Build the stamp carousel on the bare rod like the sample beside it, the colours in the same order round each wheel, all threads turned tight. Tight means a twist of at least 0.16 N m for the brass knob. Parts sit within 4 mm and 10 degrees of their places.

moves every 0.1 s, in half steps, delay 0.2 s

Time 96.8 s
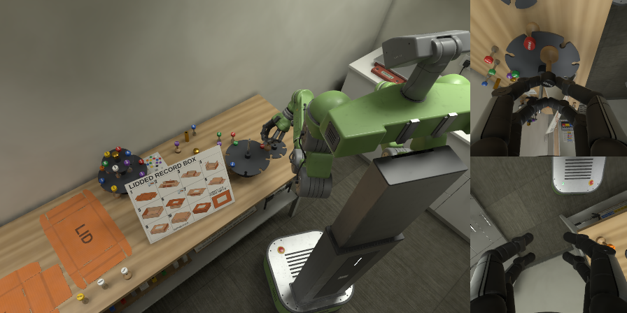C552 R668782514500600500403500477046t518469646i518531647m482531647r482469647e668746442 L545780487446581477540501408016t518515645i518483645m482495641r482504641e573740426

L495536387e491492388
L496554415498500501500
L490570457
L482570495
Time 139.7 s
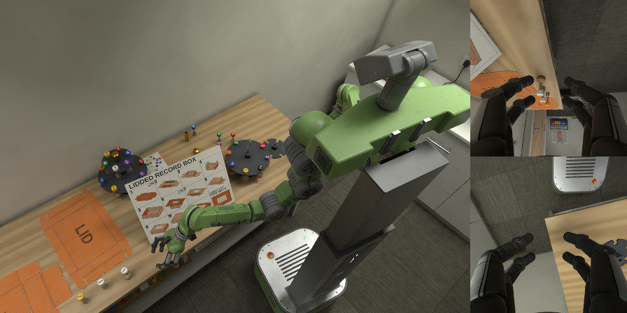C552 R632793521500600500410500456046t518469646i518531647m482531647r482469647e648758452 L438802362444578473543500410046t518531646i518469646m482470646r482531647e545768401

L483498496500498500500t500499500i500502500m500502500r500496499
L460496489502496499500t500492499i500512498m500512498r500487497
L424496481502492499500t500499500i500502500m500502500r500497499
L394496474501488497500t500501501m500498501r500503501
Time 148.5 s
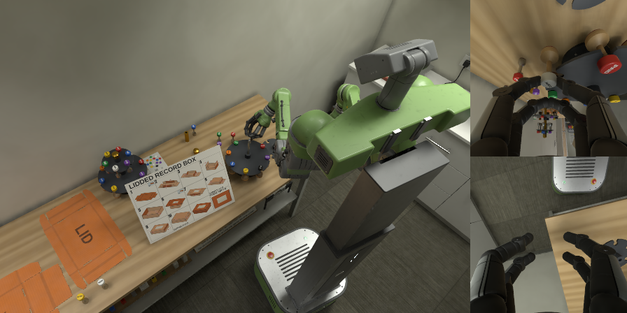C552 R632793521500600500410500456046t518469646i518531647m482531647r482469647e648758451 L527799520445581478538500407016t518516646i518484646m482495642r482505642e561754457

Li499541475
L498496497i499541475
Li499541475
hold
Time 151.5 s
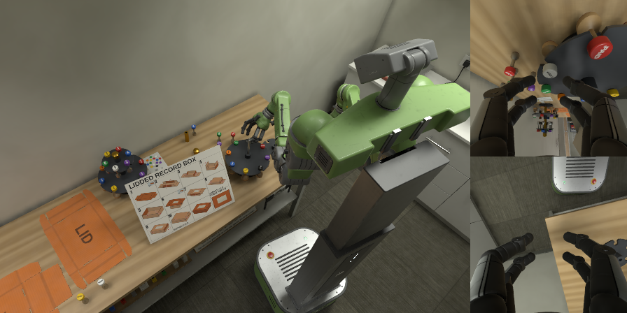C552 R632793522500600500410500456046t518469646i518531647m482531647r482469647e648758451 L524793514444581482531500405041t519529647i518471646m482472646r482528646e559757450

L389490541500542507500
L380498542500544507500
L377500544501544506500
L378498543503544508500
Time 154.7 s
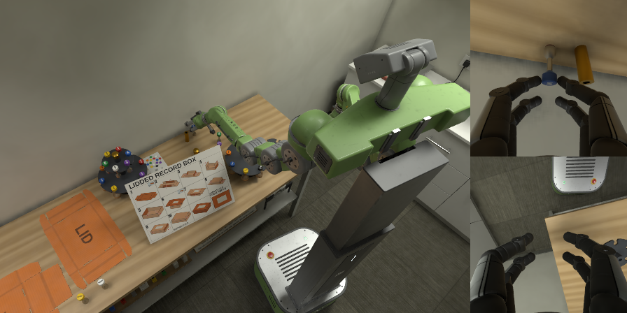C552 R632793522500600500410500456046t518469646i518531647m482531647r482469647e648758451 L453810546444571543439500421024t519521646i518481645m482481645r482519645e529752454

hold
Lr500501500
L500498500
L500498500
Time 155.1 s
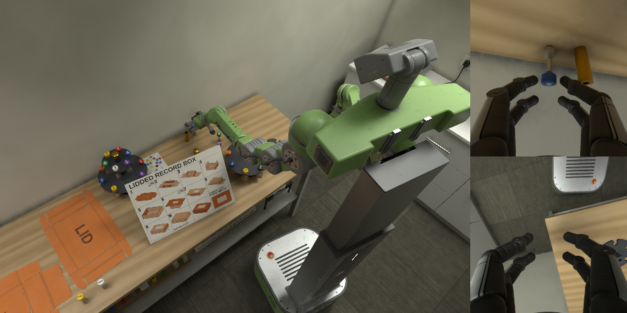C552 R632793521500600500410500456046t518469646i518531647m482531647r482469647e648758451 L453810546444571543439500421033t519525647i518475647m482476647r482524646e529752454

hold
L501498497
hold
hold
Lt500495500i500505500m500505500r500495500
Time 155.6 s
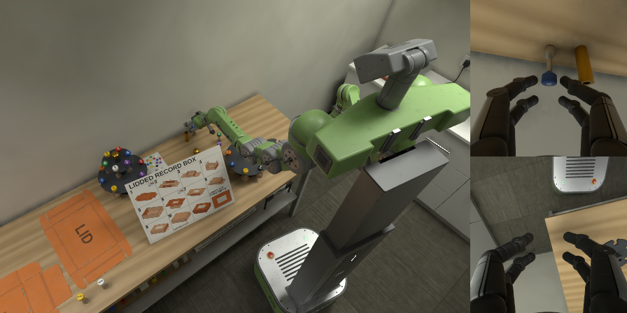C552 R632793521500600500410500456046t518469646i518531647m482531647r482469647e648758451 L452810546444571543439500421033t519525647i518475647m482476647r482525646e528752454

L502500499t500489500i500511500m500511500r500490500
Lt500489500i500512500m500512500r500488500
L502494499t500496498i500507498m500507498r500493498
L501486497t500486493i500522490m500519491r500481491
L503472498t500476487i500536479m500530482r500470482
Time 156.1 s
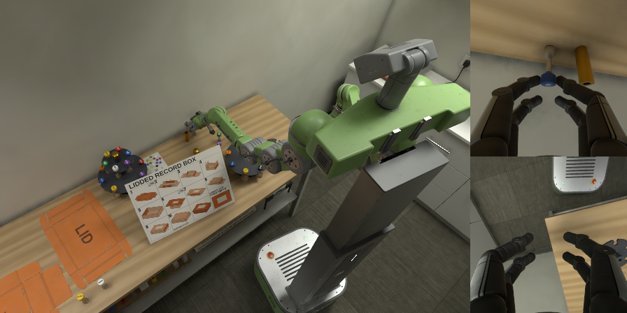C552 R632793521500600500410500456046t518469646i518531647m482531647r482469647e648758451 L452810546444571543439500421020t519517647i518481648m482484647r482517647e528752454

L512446500501496502500t500472484i500539475m500530479r500470480
L525422503501492502500t499470484i500541474m500528481r500472482
L551414510500486500500
L576424516500482500500
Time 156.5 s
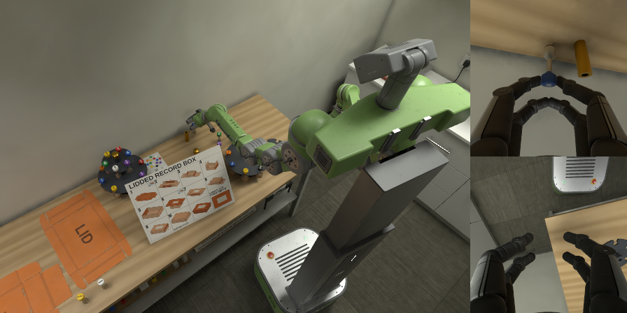C552 R632793521500600500410500456046t518469646i518531647m482531647r482469647e648758451 L454802546443570543440500420016t519516645i518484646m482496641r482505641e531753453

L602454523500480500500t500471484i500542474
L618484525498480501500
L612514524498480501500
L595540520500480500500
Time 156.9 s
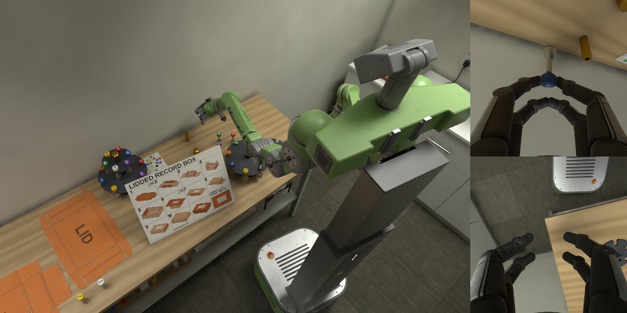C552 R632793521500600500410500456046t518469646i518531647m482531647r482469647e648758451 L468790549439570537449500414016t518515645i518483646m482495641r482505641e537753456

L568564514500482500500
L543574508500486500500
L523560502
L511538498502498499500
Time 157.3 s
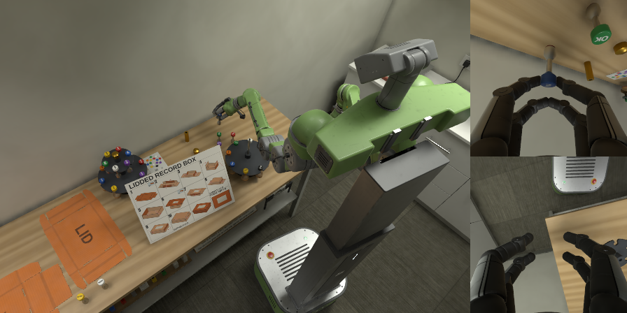C552 R632793522500600500410500456046t518469646i518531647m482531647r482469647e648758451 L488800553434570526463499407016t518515645i518483646m482495641r482505641e547751462

L505516497
hold
L499498498499500498500
hold
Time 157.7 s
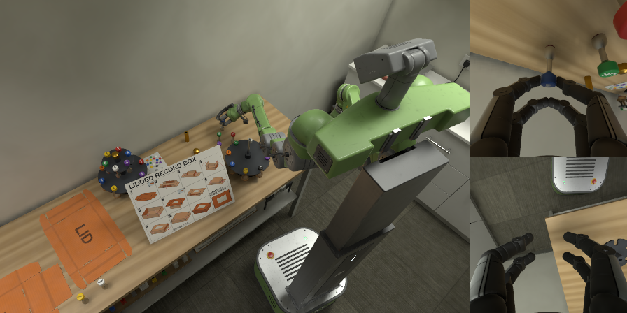C552 R632793522500600500410500456046t518469646i518531647m482531647r482469647e648758451 L490807554433570525465500406016t518515645i518483646m482495641r482505641e548751463

L499498498500500500500
L501500497
L500506496503500498500
L497512492507500496500
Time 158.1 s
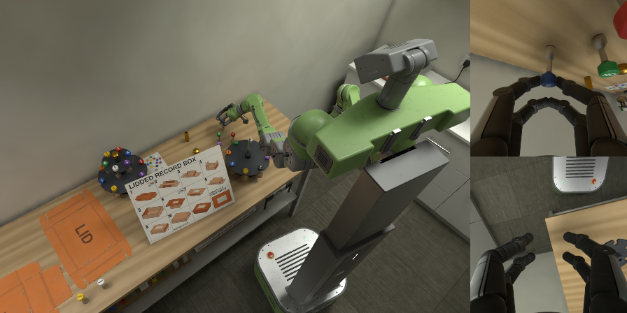C552 R632793522500600500410500456046t518469646i518531647m482531647r482469647e648758451 L490807554433570525465500406016t518515645i518483646m482495641r482505641e548751463

L497512492
L499508494
L499504498502500499500
Li499542474
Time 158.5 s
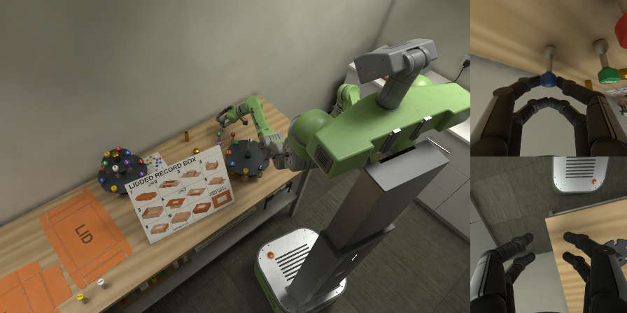C552 R632793521500600500410500456046t518469646i518531647m482531647r482469647e648758451 L490809553435571527465503406016t518515645i518483646m482495641r482505641e547752462

Li499542474
Li499542474
Li499542474
Li499542474
L501498494i498542474
Li498542474
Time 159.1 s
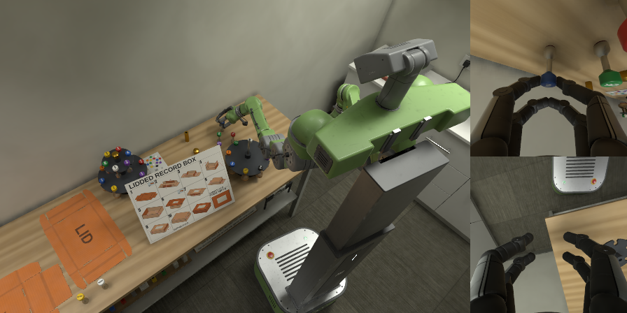C552 R632793522500600500410500456046t518469646i518531647m482531647r482469647e648758451 L490810553435571527465504406016t518515645i518483646m482495641r482505641e547752462

Lt501471485i498542474
Li498542474
Li498542474
Li498542473
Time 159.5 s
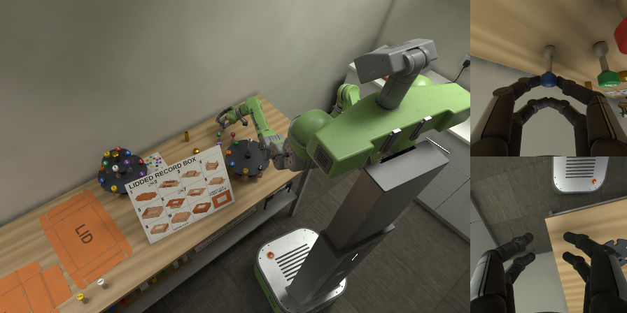C552 R632793522500600500410500456046t518469646i518531647m482531647r482469647e648758451 L490810553435571527465504406016t519515645i518483646m482495641r482505641e547753461

Lt500484493i499524489m500515492r500485492
Lt499500500i500501500m500501500r500499500
Lt500501500i500499500m500499500r500501500
Lt500501500i500499500r500501500
Lt500501499i500499499m500499499r500501499
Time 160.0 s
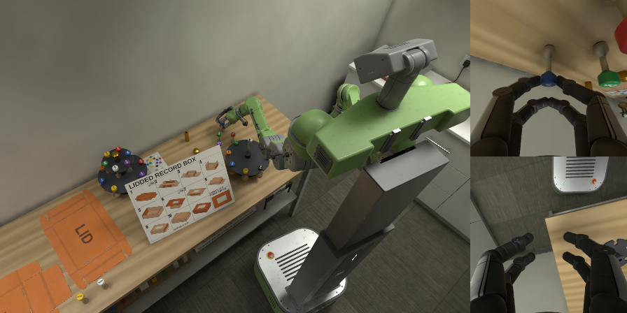C552 R632793522500600500410500456046t518469646i518531647m482531647r482469647e648758451 L490810553435571527465504406018t519516646i518483646m482494642r482506642e547753461

Lt500502500i500499500m500498500r500502500
Lt500509500i500492500m500487502r500513502
Lt500509500m500484503r500516503
Lt499502500i500499500m500490503r500510503
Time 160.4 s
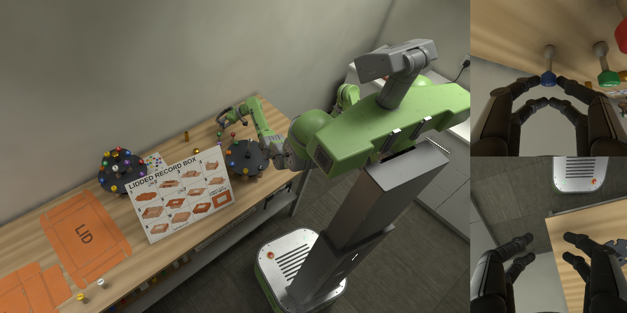C552 R632793522500600500410500456046t518469646i518531647m482531647r482469647e648758451 L490810553435571527465504406024t519519646i518480646m482491642r482509642e547753461

L505490497t499503501i500497500m500490503r500510503
L510480494i500497500m500492502r500508502
L514460489i500496500
L514442482
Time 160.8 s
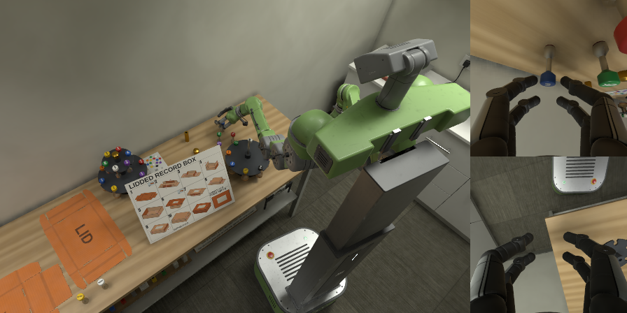C552 R632793522500600500410500456046t518469646i518531647m482531647r482469647e648758451 L490809553435571527465504406035t518526646i518475646m482478646r482523646e548753461

L493424478498498501500
L466420472m500499500
L434442466498498501500
L408474459498498501500
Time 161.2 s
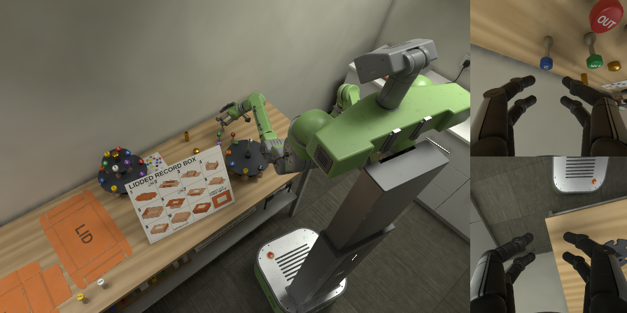C552 R632793521500600500410500456046t518469646i518531647m482531647r482469647e648758451 L491796549435571527465503406041t518528647i518471647m482472647r482528647e548755457

L393508454497496502500
L388530453
L389542451498496501500
L396540452
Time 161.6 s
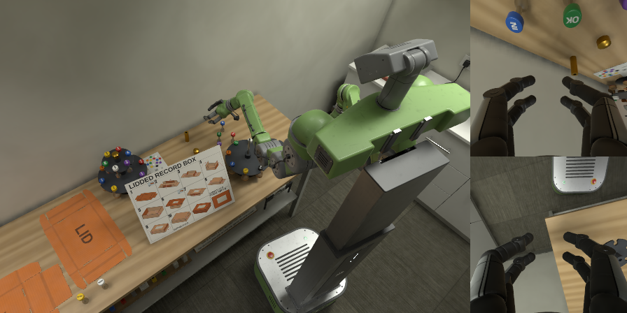C552 R632793522500600500410500456046t518469646i518531647m482531647r482469647e648758451 L471793541434571524467501406041t518528647i518471647m482471647r482528647e540756453

L420530463499498503500
L448520474
L475508487
hold
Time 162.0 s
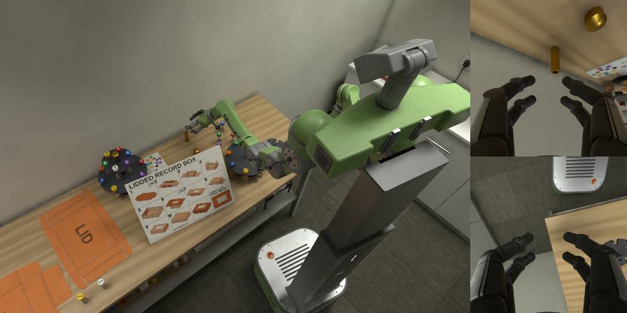C552 R632793521500600500410500456046t518469646i518531647m482531647r482469647e648758451 L453800533433571523468500405041t518528647i518471647m482471647r482529647e533755452

hold
hold
hold
hold
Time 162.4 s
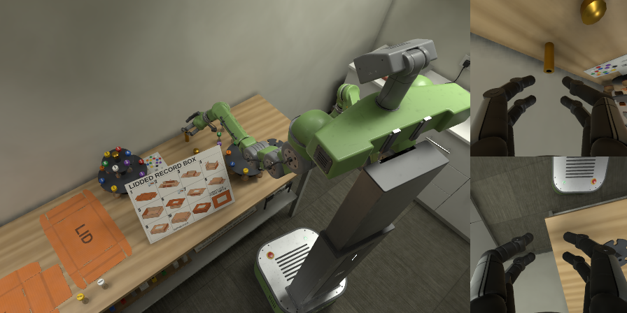C552 R632793521500600500410500456046t518469646i518531647m482531647r482469647e648758451 L450801532433571522469500405041t518528647i518471647m482471647r482529647e532755451

hold
L502498499
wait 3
L493512500500504500500t500496500i500505500m500505500r500495500
L483526503500508500500t500492498i500511498m500511498r500489498
L477536505500510500500t500498500i500502500m500502500r500498500
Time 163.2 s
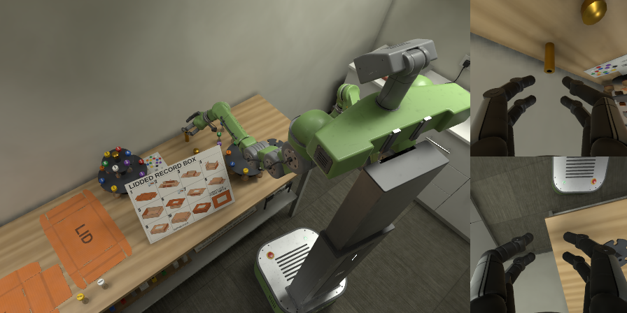C552 R632793521500600500410500456046t518469646i518531647m482531647r482469647e648758451 L450801532433570523468500405041t518528647i518471647m482471647r482528647e532755451

L478538507500512500500t500496499i500505499m500505499r500495499
L482532504500510500500t500501501i500498501m500498501r500502501
L487520501500508500500
L494508499
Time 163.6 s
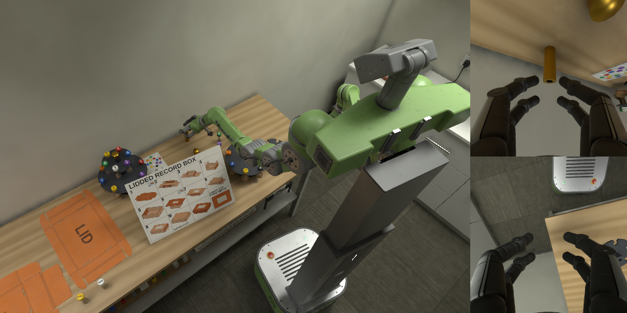C552 R632793521500600500410500456046t518469646i518531647m482531647r482469647e648758451 L445809534435571527461500408028t518522646i518478646m482478646r482522646e529753453

hold
hold
L502500499t500497500i500503500m500503500r500497500
Lt500491500i500508500m500509500r500491500
Lt500488500i500512500m500512500r500488500
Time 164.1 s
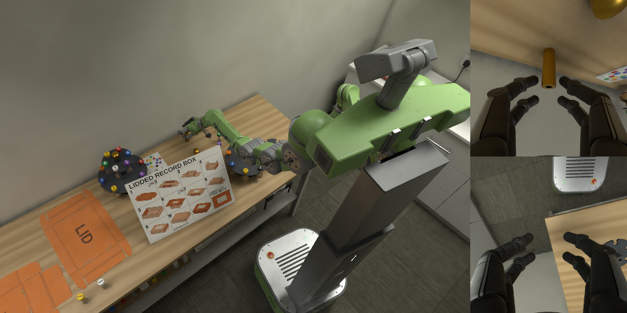C552 R632793521500600500410500456046t518469646i518531647m482531647r482469647e648758451 L444811534435571529459500409032t518524647i518476647m482476647r482523647e527752453

L502496499t500496499i500505499m500505499r500495499
Lt500488494i500518492m500517492r500483492
Lt500477487i500533481m500530482r500471482
L502486496t500471483i500540474m500534477r500466477
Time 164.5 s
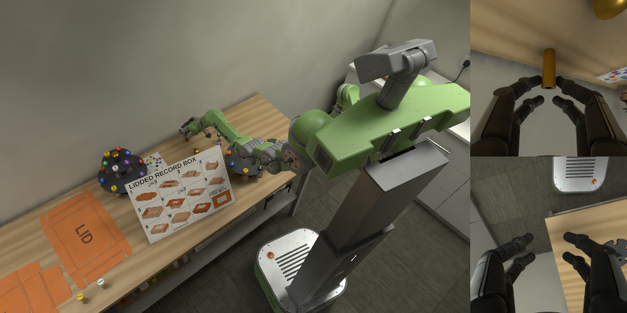C552 R632793521500600500410500456046t518469646i518531647m482531647r482469647e648758451 L443812534435571529459500409018t518516647i518482647m482486647r482514647e527752453

L506472494t500475485i500535477m500528481r500472481
L522450486t500480489i500528483m500530481r500470481
L539434480t500508505i500491506m500493505r500508505
L533452481t500505505i500493506m500494505r500506505
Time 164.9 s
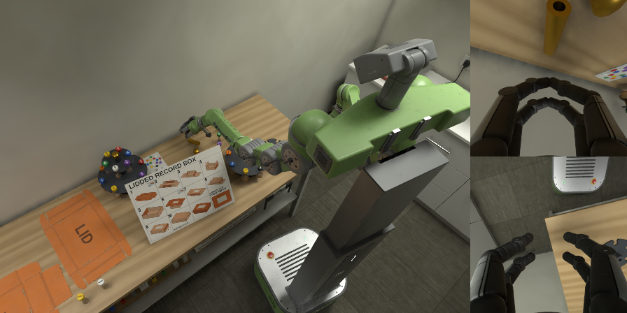C552 R632793521500600500410500456046t518469646i518531647m482531647r482469647e648758451 L444808533435571529459500409000t518506642i518496640m482495641r482505641e529754451

Lt501499500i500503500m500505499r500496499
L502498499t501502501i500497502m500497502r500503502
Lt500501501r500503502
Li500496502m500496502r500503502
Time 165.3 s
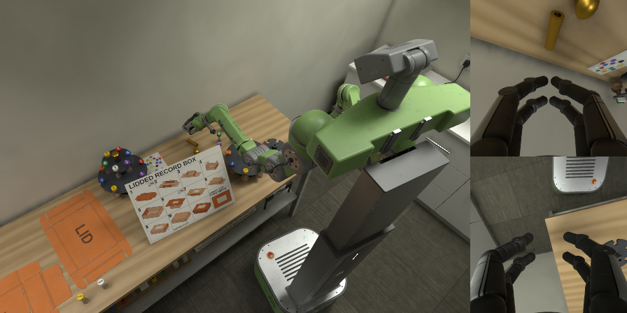C552 R632793521500600500410500456046t518469646i518531647m482531647r482469647e648758451 L449800531435571529459500409001t518510646i518492645m482492645r482508645e532757448

L502498496m500499500
L502490496t500504500i500495500m500496500r500504500
L502468496t500510500i500490500m500490500r500510500
L501448497t500514500i500485500m500485500r500515500
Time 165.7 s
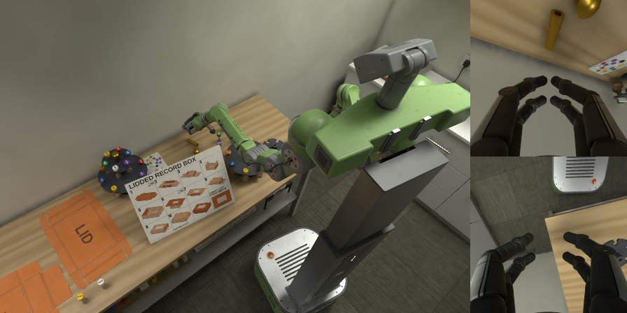C552 R632793522500600500410500456046t518469646i518531647m482531647r482469647e648758451 L449801531435571529459500409005t518511647i518490647m482490647r482510647e532757448

L500440500t500516500i500483500m500483500r500517500
L502448499
L502468499
L501490497
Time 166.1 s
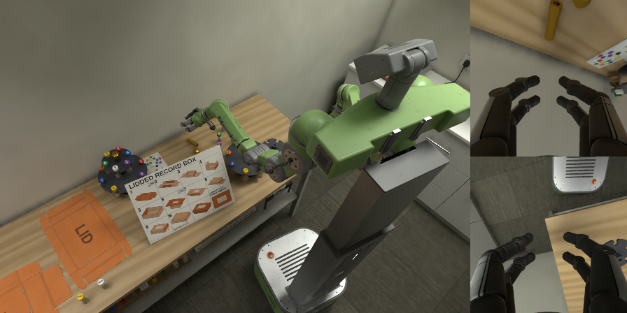C552 R632793521500600500410500456046t518469646i518531647m482531647r482469647e648758451 L449792531435571529459500409034t518525647i518476647m482476647r482524647e532756448

hold
hold
B501498500
B503488500
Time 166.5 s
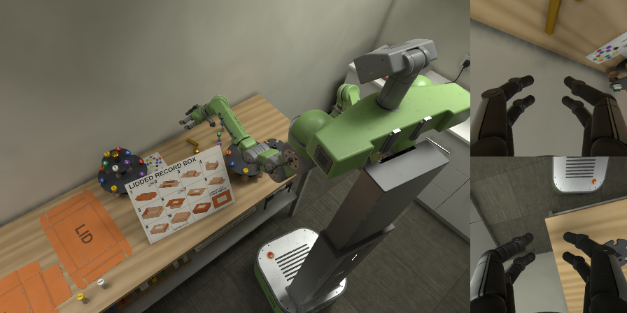C552 R632793521500600500410500456046t518469646i518531647m482531647r482469647e648758451 L449788531435571529459500409046t518531647i518469647m482469647r482531647e531755449

B506474501
B510462502
B511459502
B509465501
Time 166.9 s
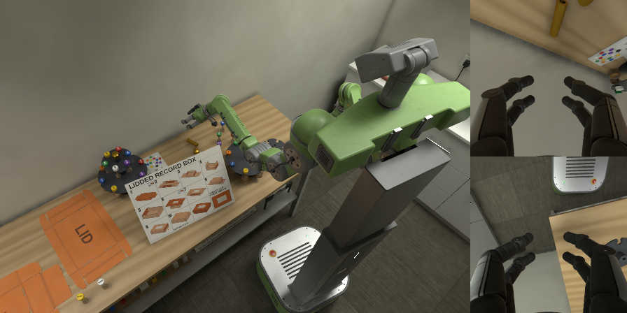C552 R636792525501600500410501456046t518469646i518531647m482531647r482469647e652758455 L453789534436571529459500409046t518531647i518469647m482469647r482531647e535755452

B505480500
hold
hold
hold
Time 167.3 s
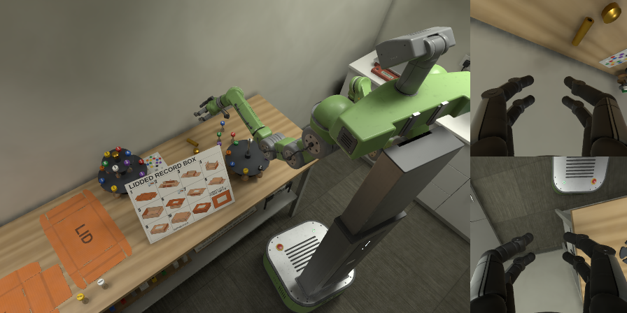C552 R649794536499600499410499456046t518469646i518531647m482531647r482469647e663758464 L466787545435570528459499409046t518531647i518469647m482469647r482531647e546755461

hold
hold
L514494510
hold
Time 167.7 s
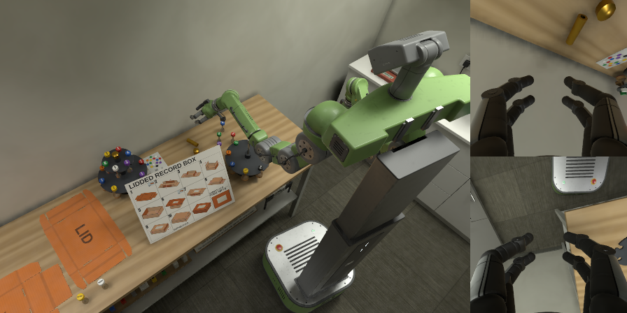C552 R645792533500600500410500456046t518469646i518531647m482531647r482469647e662758464 L462788542436571529459500409046t518531647i518469647m482469647r482531647e546755461

hold
hold
hold
L489498483499502498500t500497500i500503500m500503500r500497500
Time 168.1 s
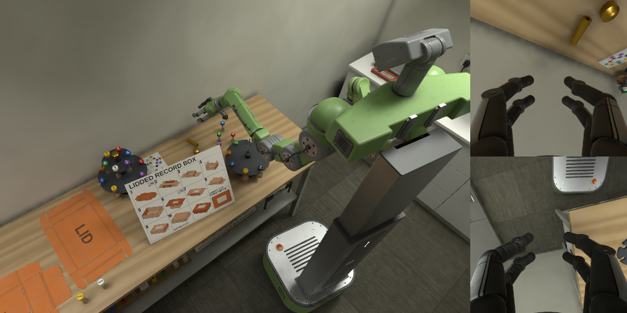C552 R647793535500600500410500456046t518469646i518531647m482531647r482469647e663758464 L464788543435571528459499409046t518531647i518469647m482469647r482531647e546755461

L480500472498504497500t500494498i500508498m500509498r500491498
L467508455497508492500t500498500i500502500m500502500r500498500
L455522439495512489500t500495499i500507498m500508498r500492498
L456548441495514489500t500501501i500498501m500498501r500502501
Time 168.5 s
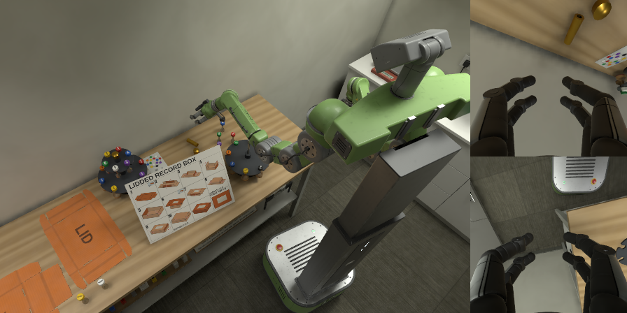C552 R646793534500600500410500456046t518469646i518531647m482531647r482469647e662758464 L460788539437572529458499409038t518527646i518473646m482474646r482526646e545756459

L462570455495512489500i500498501
L472580478497510492500
L480574494498506497500
L489556502499502498500
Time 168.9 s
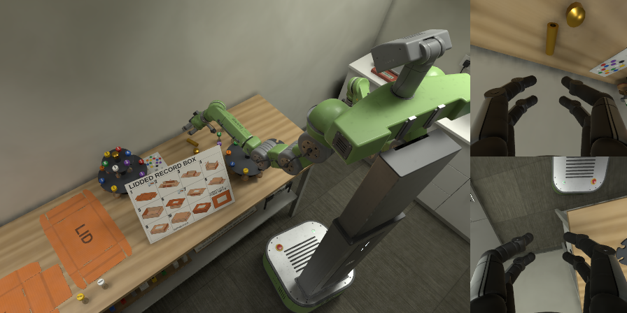C552 R646792534500600500410500456046t518469646i518531647m482531647r482469647e662758464 L452800529446578532449500414039t518527647i518473646m482473647r482527647e540757454

L495532503
L500514500
hold
hold
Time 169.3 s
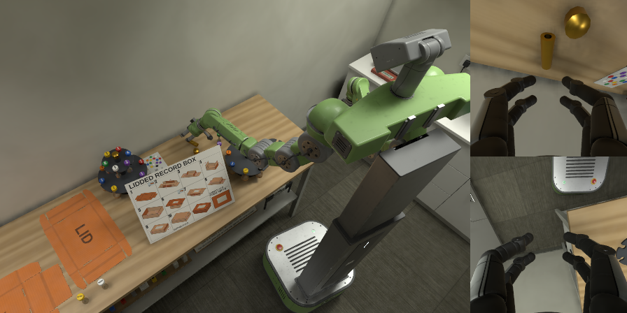C552 R646793534500600500410500456046t518469646i518531647m482531647r482469647e662758464 L449811529448579532448500415039t518528647i518472647m482473647r482527647e537756455

hold
hold
hold
L503498501
hold
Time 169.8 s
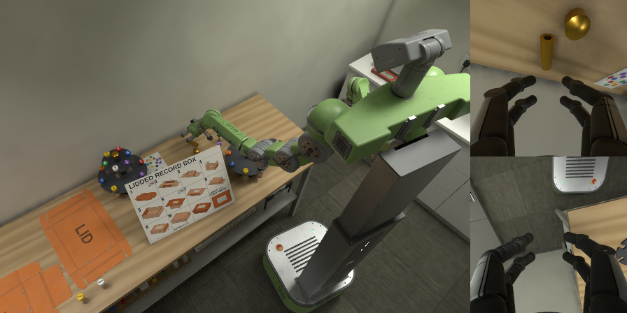C552 R646793534500600500410500456046t518469646i518531647m482531647r482469647e662758464 L449811529448579532448500415039t518528647i518472647m482473647r482527647e537756455

hold
L502498499
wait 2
L498506501t500499500i500502500m500502500r500498500
L498514504t500493498i500510497m500511497r500489497
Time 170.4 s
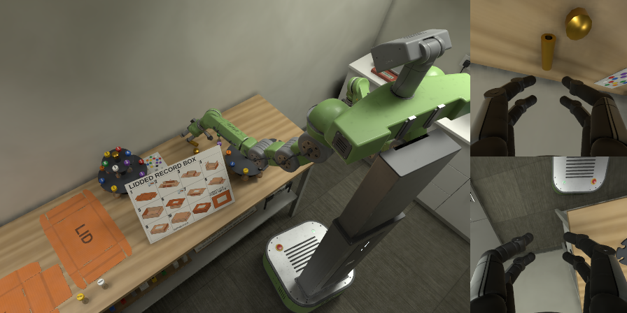C552 R646793534500600500410500456046t518469646i518531647m482531647r482469647e662758464 L449811529448579532448500415039t518528647i518472647m482473647r482527647e537756455

L494526506t500498500i500502500m500502500r500498500
L492536510t500495499i500507498m500507498r500493498
L492540510t500501501i500498501m500497501r500503501
L494536509i500498501
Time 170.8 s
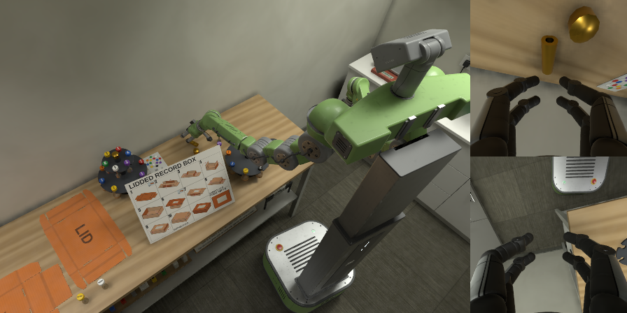C552 R646793534500600500410500456046t518469646i518531647m482531647r482469647e662758464 L448817531448579532448500415030t518524646i518478645m482478646r482522646e534754457

L496524505
L498514501
hold
L503500498
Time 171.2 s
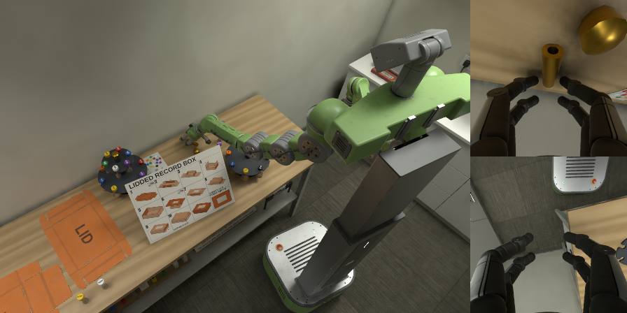C552 R646793534500600500410500456046t518469646i518531647m482531647r482469647e662758464 L446823532448579532448500415032t518524647i518476646m482476646r482524646e532750460

hold
L502498499
Lt500497500i500502500m500502500r500498500
Lt500492500i500508500m500508500r500492500
Lt500488500i500511500m500511500r500489500
Lt500497499i500503499m500503499r500497499
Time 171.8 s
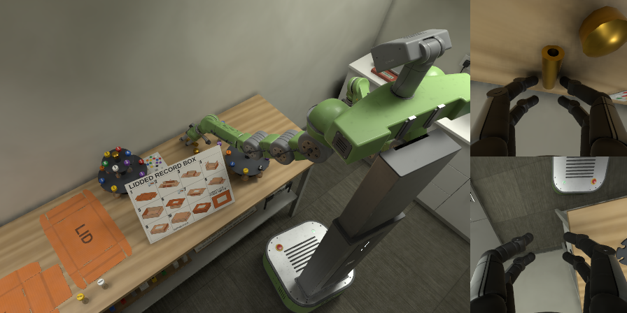C552 R646793534500600500410500456046t518469646i518531647m482531647r482469647e662758464 L446823532448579532448500415032t518524647i518476646m482476646r482524646e531750460

Lt500497498i500504498m500504498r500496498
Lt500496498i500507498m500505498r500495498
Li500506499m500505499r500495499
Lm500503500r500497500
